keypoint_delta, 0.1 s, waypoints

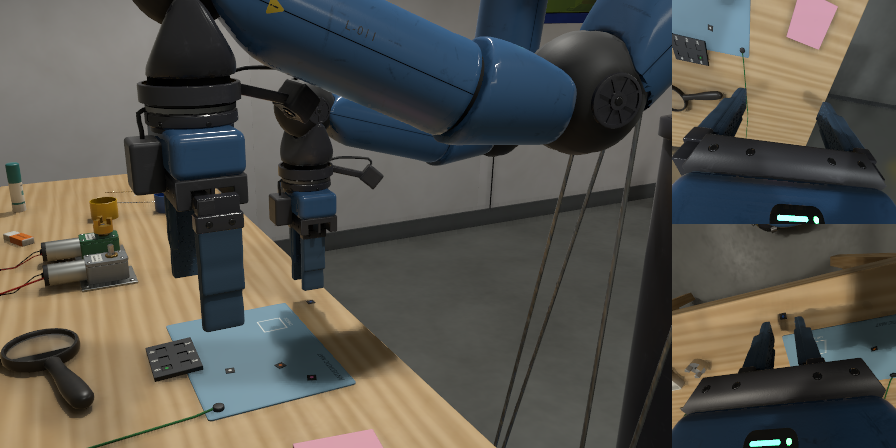R -40 339 809, 0 100 0, 38 0 -92, 29. L -101 198 457, 0 100 0, 41 0 -91, 94. Camera 380, 0 31 95, 100 1 0

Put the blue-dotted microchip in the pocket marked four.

R499528500508500486496500516 L499500500
